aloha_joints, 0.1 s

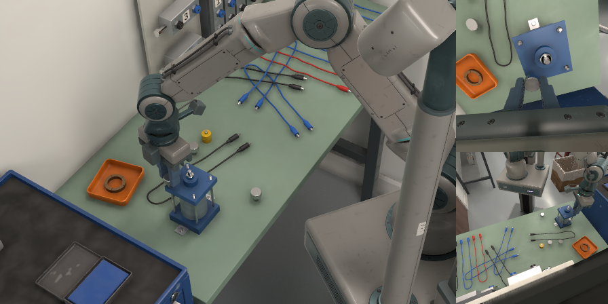R joints -40 35 23 97 -16 52 137, 347 446 145, 0 0 -100, -92 -39 0, 23. Torso joints 513. Base. Camera -678 629 1336, 65 -20 -74, -34 -94 -5
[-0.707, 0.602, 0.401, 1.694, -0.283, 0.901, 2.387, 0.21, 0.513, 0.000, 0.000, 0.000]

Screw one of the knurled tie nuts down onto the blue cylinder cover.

[-0.663, 0.620, 0.464, 1.690, -0.328, 0.918, 2.238, 0.31, 0.514, 0.000, 0.000, 0.000]
